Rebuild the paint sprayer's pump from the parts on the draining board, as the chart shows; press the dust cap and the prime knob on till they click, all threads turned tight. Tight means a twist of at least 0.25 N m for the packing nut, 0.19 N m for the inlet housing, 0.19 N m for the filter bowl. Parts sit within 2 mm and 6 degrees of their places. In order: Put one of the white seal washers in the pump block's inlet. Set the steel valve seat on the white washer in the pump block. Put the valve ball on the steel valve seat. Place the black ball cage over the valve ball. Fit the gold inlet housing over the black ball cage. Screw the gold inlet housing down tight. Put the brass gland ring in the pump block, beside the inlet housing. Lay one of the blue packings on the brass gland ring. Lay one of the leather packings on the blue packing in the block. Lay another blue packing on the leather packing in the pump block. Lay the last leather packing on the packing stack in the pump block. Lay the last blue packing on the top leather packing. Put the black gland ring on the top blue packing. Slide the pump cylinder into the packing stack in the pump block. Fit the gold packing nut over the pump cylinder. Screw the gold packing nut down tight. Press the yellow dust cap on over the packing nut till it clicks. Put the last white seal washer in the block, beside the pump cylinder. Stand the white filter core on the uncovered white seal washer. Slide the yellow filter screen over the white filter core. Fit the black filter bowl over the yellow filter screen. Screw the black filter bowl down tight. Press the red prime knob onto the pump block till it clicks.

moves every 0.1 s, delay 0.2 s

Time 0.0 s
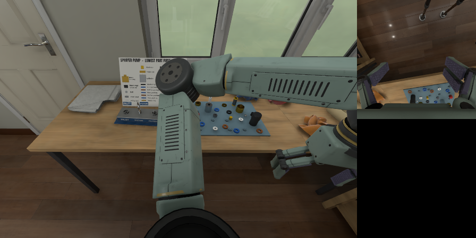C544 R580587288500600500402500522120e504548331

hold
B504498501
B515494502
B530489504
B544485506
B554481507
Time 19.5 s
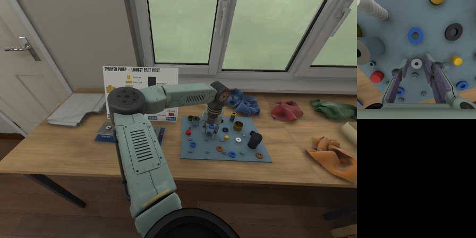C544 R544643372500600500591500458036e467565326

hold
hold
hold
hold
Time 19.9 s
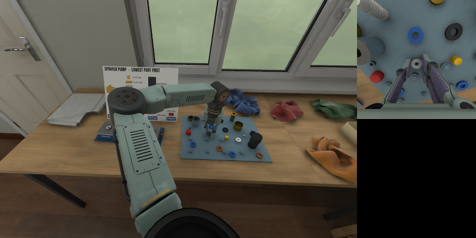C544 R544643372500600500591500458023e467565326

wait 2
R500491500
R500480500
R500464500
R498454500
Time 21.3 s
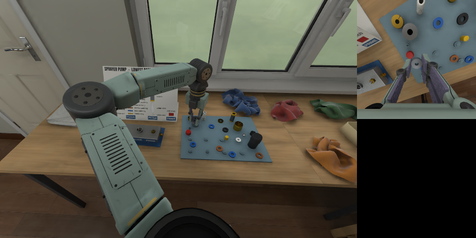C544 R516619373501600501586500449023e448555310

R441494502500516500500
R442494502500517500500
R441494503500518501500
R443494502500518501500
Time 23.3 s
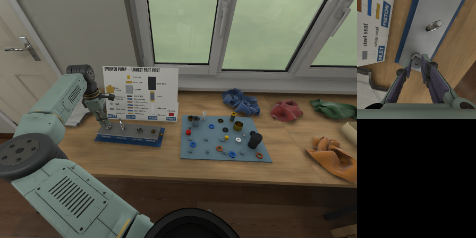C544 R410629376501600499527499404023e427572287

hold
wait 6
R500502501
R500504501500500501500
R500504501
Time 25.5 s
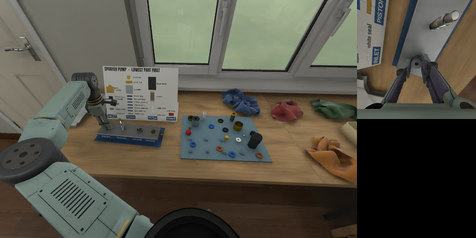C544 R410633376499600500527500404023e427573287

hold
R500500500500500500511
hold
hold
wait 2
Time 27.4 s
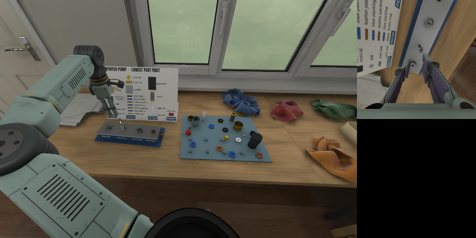C544 R432608375499600500523500403028e429559286

R557501498500509499500
R558502498499510499500
R558502498499511499500
R557502498500512499500
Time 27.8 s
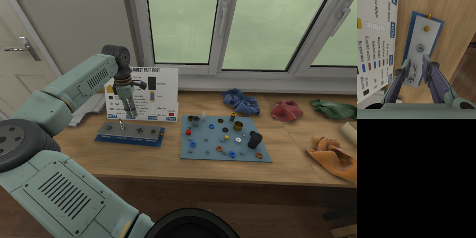C544 R456609374499600501512501401028e431558289

R557502498500514499500
R558502497500515500500
R557502498500515500500
R557502498500515499500
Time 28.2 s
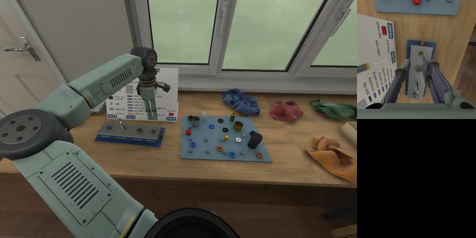C544 R479609374500600500493500400028e436558297

R558502498500515499500
R558502497500515499500
R557501497500515500500
R557501497500514500500
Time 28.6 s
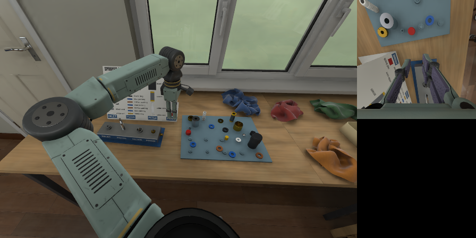C544 R503610373500600500472500404028e444558307

R556502498500513500500
R557502498500512499500
R557502498500510499500
R558501497500509499500
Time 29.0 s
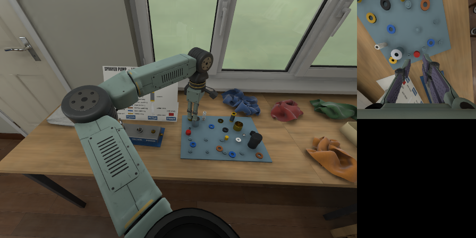C544 R526611372499600500454500411028e457557318

R558502498500508500500
R558502498500507500500
R558502497500506500500
R556501497501504499500
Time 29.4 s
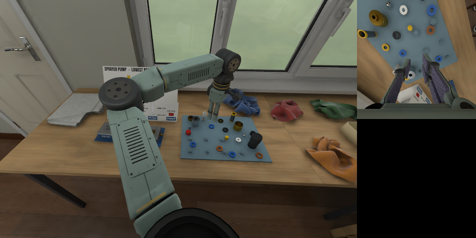C544 R551611371499600500443499418028e475558328

R557501498501503499500
R557502498
R553509498
R543520498
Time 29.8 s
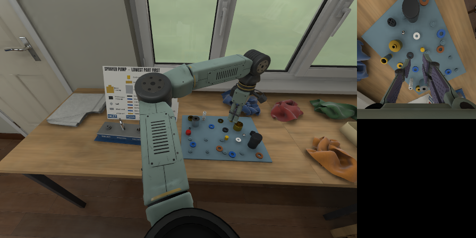C544 R574612370500600500438500421028e495558333

R528533499
R514545500
R503545501
R499535500500501499500
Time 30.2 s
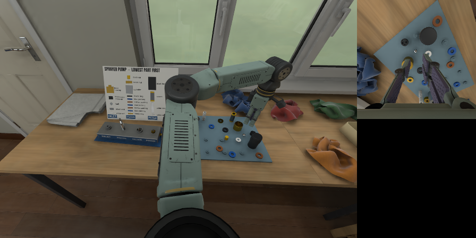C544 R589619369500600500438500421028e506562335

R499520500
R499509500
hold
hold
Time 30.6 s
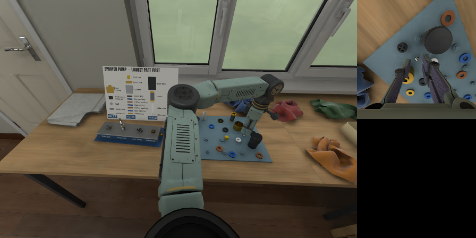C544 R590634369500600500438500422028e506570336

hold
hold
R499507500
R497515500
R497520500
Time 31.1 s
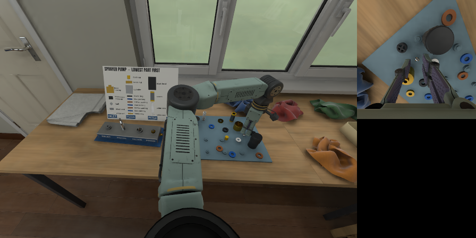C544 R590635370500600500438500422028e506570337

R499519500500500500478
R500513500
R500506500
hold
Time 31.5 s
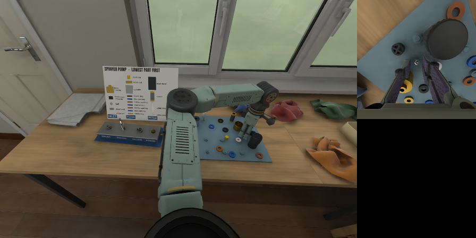C544 R589643369500600500438500422022e505573337

hold
hold
hold
hold
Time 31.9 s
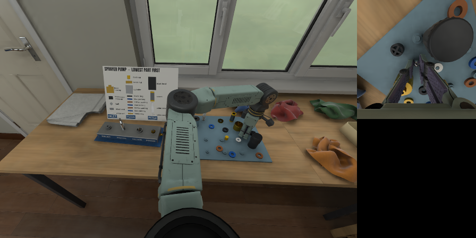C544 R589643369500600500438500422013e505574337

R500491500
R500480500
R500463501
R499451501
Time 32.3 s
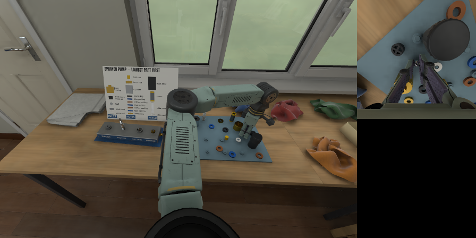C544 R589639369500600500438500422013e505572337

R494445500
R486450500
R468468501500499500500
R451485502500498500500
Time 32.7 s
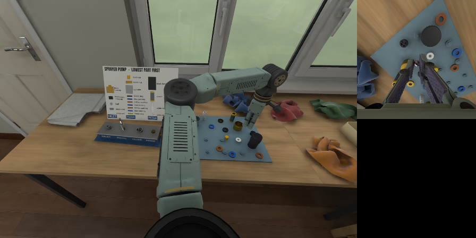C544 R587619370500600500438501422013e503562335

R442497503499497500500
R440499503499497501500
R441500502499496501500e451502486
R441499502499494501500e453503484
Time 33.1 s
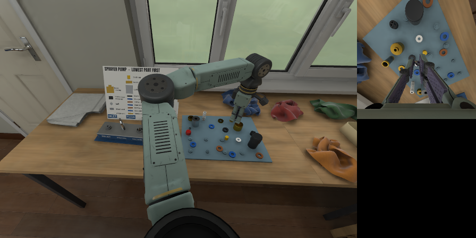C544 R565615370501600501440501420013e483559331

R440499503499492500500
R441499503500491500500
R442499502500489501500
R442499502499488501500
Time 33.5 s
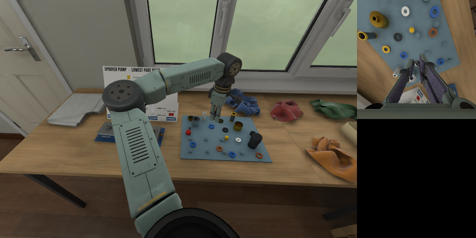C544 R540614371501600501449501414013e464560323

R440498503499486500500
R442498502500486500500
R441498503500484501500
R441498503500484501500
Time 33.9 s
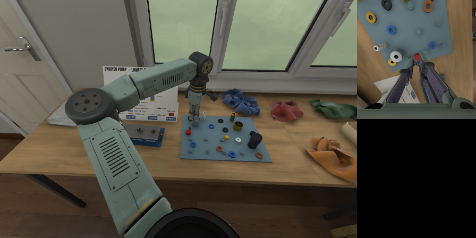C544 R516614372501600500466501406013e448560312

R440499503500484501500
R441499502500484500500
R442498502499484500500
R442498502499485500500
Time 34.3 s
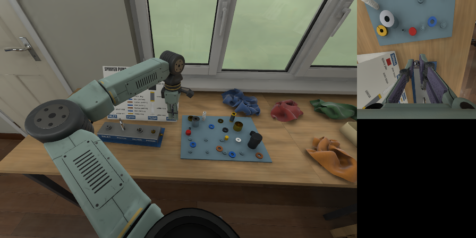C544 R492613373500600500489501401013e438560300

R441498503500486501500
R441499503501487501500
R442498502500489501500
R441499502500490500500
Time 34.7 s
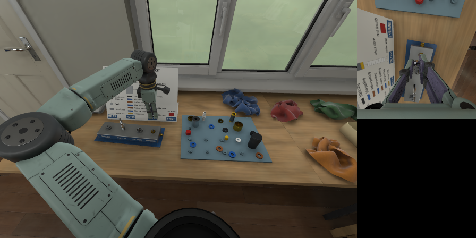C544 R467612374500600500509500400013e432560291

R442499502500492500500
R441499502500493501500
R441499502500494501500
R441501503500496501500
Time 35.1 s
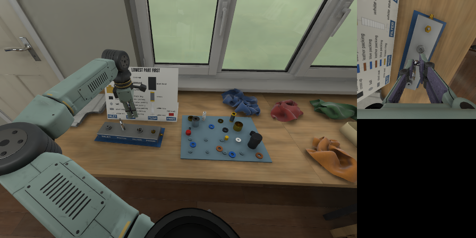C544 R443612375501600500522500402013e429561286

R443508503500497501500
R447516503
R455529502501499501500
R468538502
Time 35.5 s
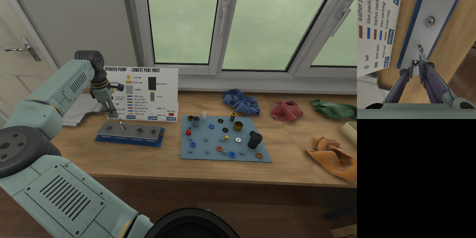C544 R419615375501600499526499404013e428564287

R482538501
R494527502
R500514501
hold
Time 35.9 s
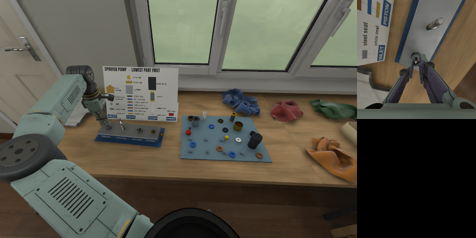C544 R410628376500600500527500404013e427571287

R501501500
hold
hold
hold
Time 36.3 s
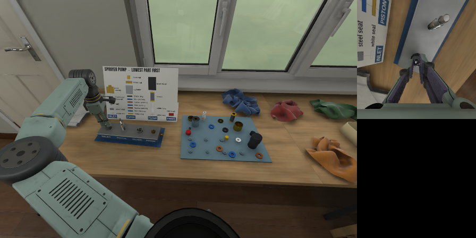C544 R410630376500600500527500404013e427572287

R500502500
R499504500
R499506500
R500505500
R500503500
hold
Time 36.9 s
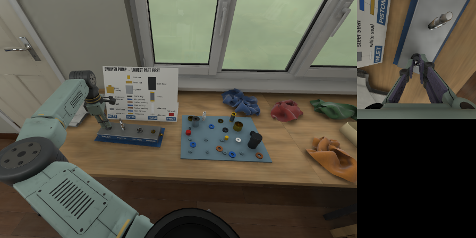C544 R410632376500600500527500404013e427573287

hold
hold
hold
R500501500500500500511
hold
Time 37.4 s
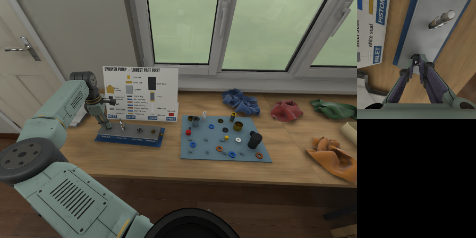C544 R410632376500600500527500404013e427573287

hold
hold
R500495501
R500487500
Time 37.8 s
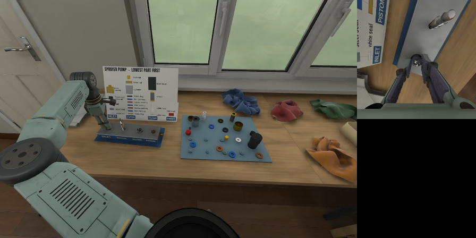C544 R410632376500600500527500404024e427573287

R503474500
R508461500
R520459500500500500514
R536465499
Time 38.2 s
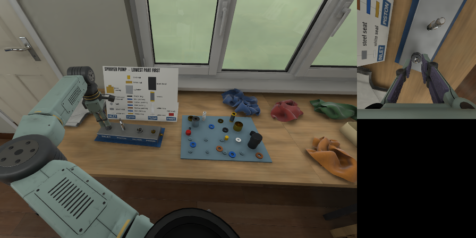C544 R411623376500600501527501404024e428568287

R549479498499499500500
R555491499
R558498499500498499500
R559501499500498499500
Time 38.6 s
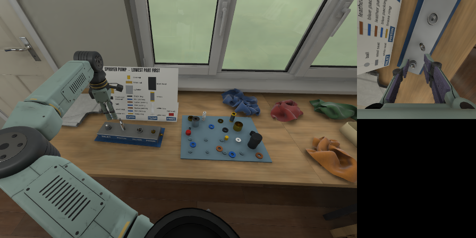C544 R429613376499600500528500404038e428562286

R558501498500498499500
R559501499499497499500
R559502499499496499500
R558502499500496500500
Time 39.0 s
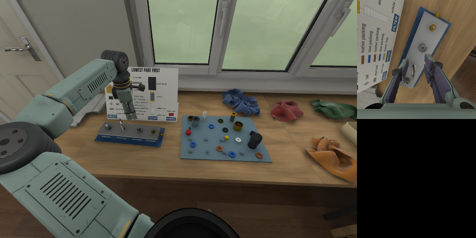C544 R453613375500600500531500405038e430560288

R558502498500496500500
R558501498500495499500
R556501499500494499500
R558501499500493499500
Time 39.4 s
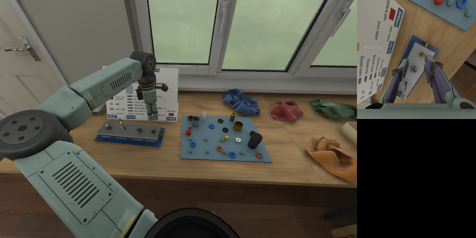C544 R477613375499600500537500407038e435558295

R557502498500493499500
R558502498500494500500
R557502499500494500500
R558501499500493499500
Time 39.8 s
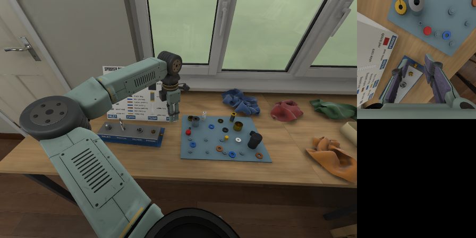C544 R501614374499600500546500411038e443556305

R558501499500493499500
R558501498500493500500
R558502498500494500500
R558502499500494499500
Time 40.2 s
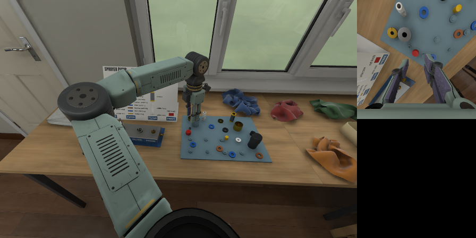C544 R525615374499600500554500416038e455554316

R558501499500495499500
R558501499500495500500
R558502498501495500500
R558502498501496499500
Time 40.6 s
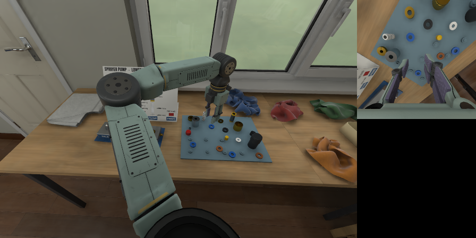C544 R548615373499600499561500420038e472554325

R556501499501497499500
R557501499500497500500
R557502498500498500500
R558502498
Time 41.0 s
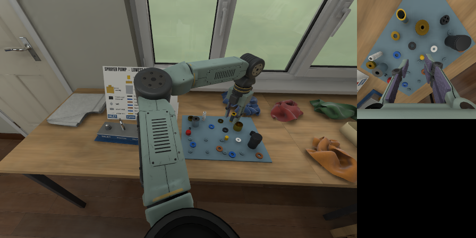C544 R572616373499600500565500424038e492554332

R556503499501499499500
R557506499
R545519499
R523536500
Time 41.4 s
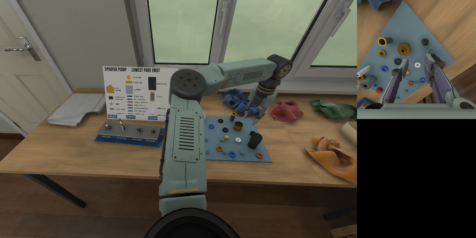C544 R596617372500600500566500425038e514558334

R507542501
R500535501
R500521500
hold
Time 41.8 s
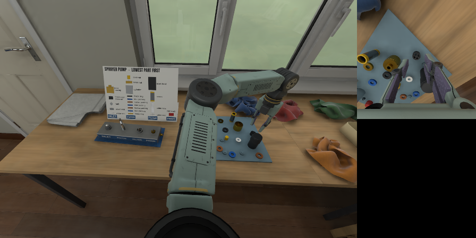C544 R602632372500600500566500425038e520565335

hold
hold
hold
hold
R500508500
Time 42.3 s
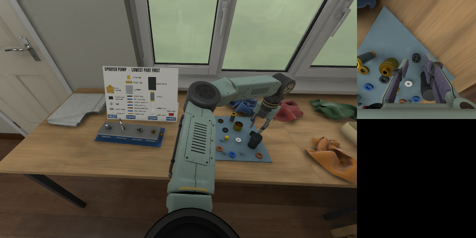C544 R602634372500600500566500425038e520566335

R500516500
R499522500
R500519500500500500475
R500513500
R500506500
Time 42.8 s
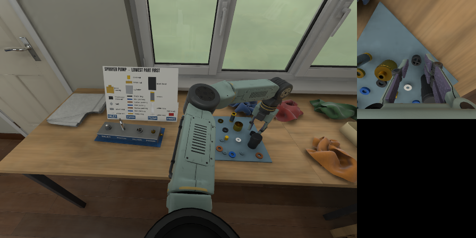C544 R602640372500600500566500425038e520570336

hold
hold
hold
hold
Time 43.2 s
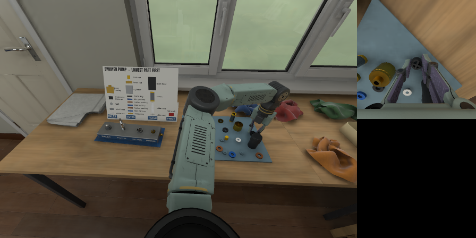C544 R602643372500600500566500425024e520570336

hold
R500491500
R499481500
R492468500
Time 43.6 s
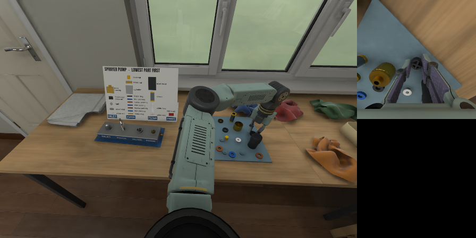C544 R602642372500600500566500425024e520570336

R481463500
R464469502
R451483501
R442492502499501500500
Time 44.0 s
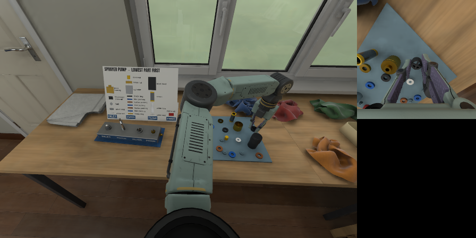C544 R597629372500600501566500425024e512562335

R441494502
R443495501499502501500
R441495501499503501500
R441494501499504501500
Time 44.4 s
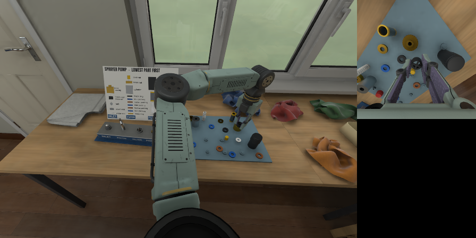C544 R574625373501600501565500424024e490558332

R442494502500504500500
R441494502500504500500
R441495502499505501500
R442494502499506501500
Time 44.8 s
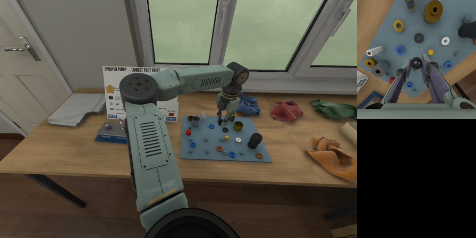C544 R550623373501600501561500421024e470556325

R443494502500506500500
R442494501500506500500
R443495501500507501500
R442495502499507501500
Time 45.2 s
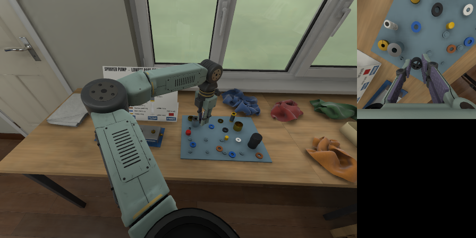C544 R526620374501600501554500416024e454556315

R443495502499507500500
R442494502500507500500
R441494501500507501500
R443494501500507501500
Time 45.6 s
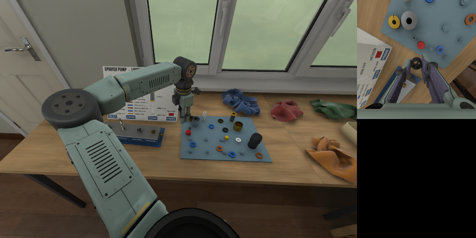C544 R502618374501600500545500411024e442557304

R443494502500507500500
R443494501500506500500
R442494501500505501500
R443494502500504501500
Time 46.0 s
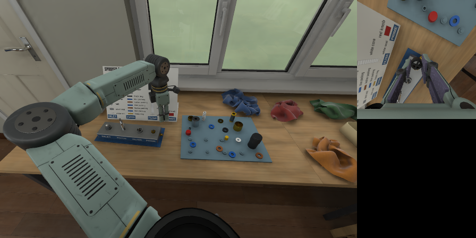C544 R478616375501600500536500407024e434558294

R443495502500504500500
R442495502500504500500
R443496501500503501500
R444497501500502501500
